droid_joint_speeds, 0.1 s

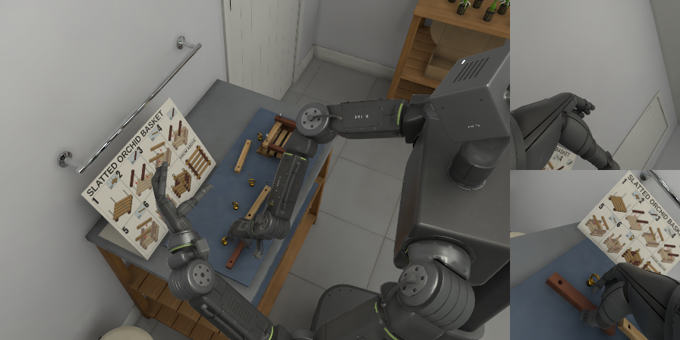R joints 70 8 -119 83 29 -68 115, 509 4 47, 3 -1 -100, 99 -15 3, 19, tips 13 17 104, 13 61 106, 5 37 62, -9 34 55, -18 33 50. L joints 33 23 -6 100 104 -45 29, 567 117 510, -7 -99 15, -95 2 -30, 81, tips 13 10 103, 18 -89 104, 3 -89 105, -11 -90 102, -24 -88 86. Torso joints 803. Base. Camera 280 551 1195, 19 -57 -80, -95 -30 0

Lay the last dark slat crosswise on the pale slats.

[-0.10, -0.06, -0.01, -0.17, -0.05, 0.08, -0.01, 0.77, 0.000, 0.000, 0.000, 0.000, 0.000, 0.000, 0.000, 0.000, 0.000, 0.000, 0.000, 0.000, 0.000, 0.000, 0.000, 0.00, 0.00, 0.00, 0.00, 0.00, 0.00, 0.00, 0.00, 0.000, 0.000, 0.000, 0.000, 0.000, 0.000, 0.000, 0.000, 0.000, 0.000, 0.000, 0.000, 0.000, 0.000, 0.000, 0.000, 0.000, 0.000, 0.00]
